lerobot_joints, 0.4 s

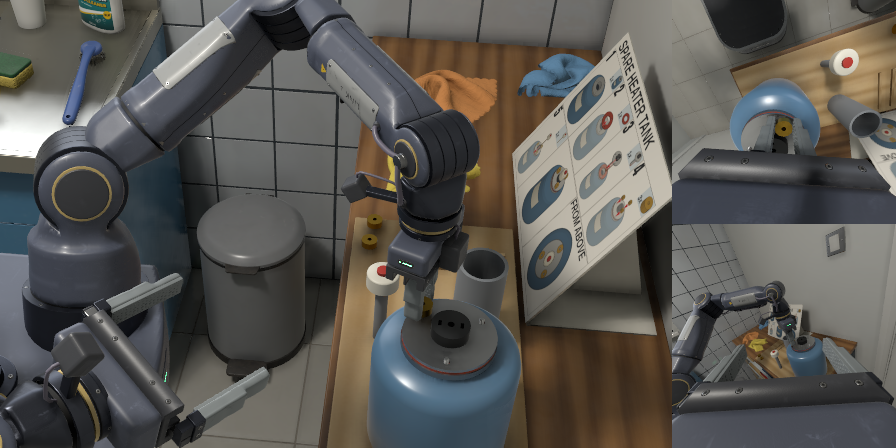R joints 5 -34 -12 143 67 56 81, 299 -138 1173, 63 77 -14, 74 -64 -21, 110. L joints 20 50 63 89 121 -86 -148, 488 109 984, 0 0 -100, 38 93 0, 24. Torso joints 504. Base. Camera 448 -664 1773, -6 75 -66, 100 10 2
{"right_j1.pos": 5.2, "right_j2.pos": -34.1, "right_j3.pos": -12.3, "right_j4.pos": 142.9, "right_j5.pos": 67.3, "right_j6.pos": 55.7, "right_j7.pos": 80.5, "right_grip.pos": 100, "left_j1.pos": 20.4, "left_j2.pos": 50.0, "left_j3.pos": 63.3, "left_j4.pos": 89.4, "left_j5.pos": 120.9, "left_j6.pos": -86.1, "left_j7.pos": -148.4, "left_grip.pos": 22, "t1.pos": 504.0, "forward.pos": 0.0, "left.pos": 0.0, "turn_left.pos": 0.0}

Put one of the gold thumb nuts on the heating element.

{"right_j1.pos": 5.3, "right_j2.pos": -34.2, "right_j3.pos": -12.1, "right_j4.pos": 142.7, "right_j5.pos": 67.3, "right_j6.pos": 55.7, "right_j7.pos": 80.9, "right_grip.pos": 100, "left_j1.pos": 22.2, "left_j2.pos": 52.8, "left_j3.pos": 67.4, "left_j4.pos": 89.2, "left_j5.pos": 117.8, "left_j6.pos": -88.9, "left_j7.pos": -171.3, "left_grip.pos": 17, "t1.pos": 503.0, "forward.pos": -0.1, "left.pos": 0.0, "turn_left.pos": 0.0}
